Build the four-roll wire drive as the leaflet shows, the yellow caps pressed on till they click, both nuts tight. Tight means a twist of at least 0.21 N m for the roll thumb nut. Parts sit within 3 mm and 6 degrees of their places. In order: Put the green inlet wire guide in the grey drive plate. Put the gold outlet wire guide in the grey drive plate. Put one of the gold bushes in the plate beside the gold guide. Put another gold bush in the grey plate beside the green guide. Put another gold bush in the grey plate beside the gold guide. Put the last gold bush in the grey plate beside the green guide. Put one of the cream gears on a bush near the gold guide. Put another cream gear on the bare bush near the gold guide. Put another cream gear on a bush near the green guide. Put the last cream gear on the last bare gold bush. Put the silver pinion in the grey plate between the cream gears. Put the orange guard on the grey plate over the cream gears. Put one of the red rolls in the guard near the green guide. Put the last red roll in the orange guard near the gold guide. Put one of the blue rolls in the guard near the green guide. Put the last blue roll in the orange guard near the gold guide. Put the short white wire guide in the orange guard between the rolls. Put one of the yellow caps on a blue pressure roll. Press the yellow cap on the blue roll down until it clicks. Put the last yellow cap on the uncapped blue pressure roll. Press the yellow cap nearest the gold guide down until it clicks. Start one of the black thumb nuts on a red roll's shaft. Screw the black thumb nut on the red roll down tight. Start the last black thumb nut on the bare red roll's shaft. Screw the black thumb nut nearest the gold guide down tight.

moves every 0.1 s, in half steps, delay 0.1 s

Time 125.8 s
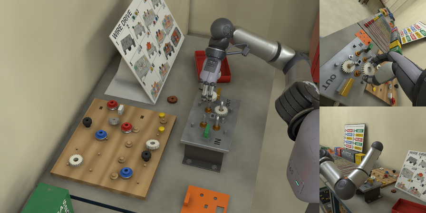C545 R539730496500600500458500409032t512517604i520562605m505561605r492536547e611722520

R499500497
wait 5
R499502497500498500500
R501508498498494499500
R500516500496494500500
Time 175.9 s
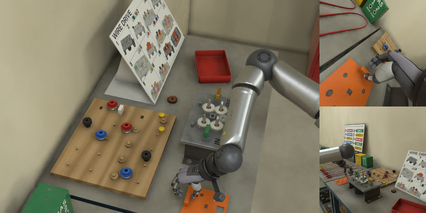C545 R519760424500600500404500529021t513524604i520558605m505557605r492534556e571691483

R501522498t500499500i500498500m500499500e495516497
R501510498500502500500t500504499m500498500
Rt499497500m500501500
Rt500502500i500497500m500497500
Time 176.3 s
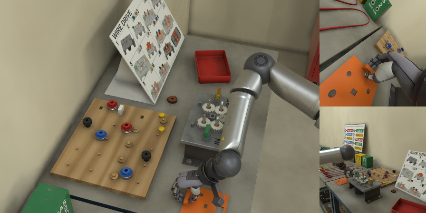C545 R519764424500600500404500529017t513525604i520556605m505555605r492534555e570694482

Ri500496500m500496500
Ri500496500
Rt500503500i500496500m500496500
Rt500503500i500496500m500496500
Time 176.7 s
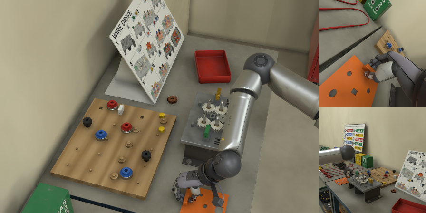C545 R519764424500600500405500530012t513527604i520552605m505551605r492534555e570694482

Rt500503500i500496500m500496500
Rt500499500i500498500m500499500
Rt500505498i499498499m500498499
Rt501512496i499496498m500496497r500500498
Rt501516495i499494498m500494497
Ri499494498r500500497
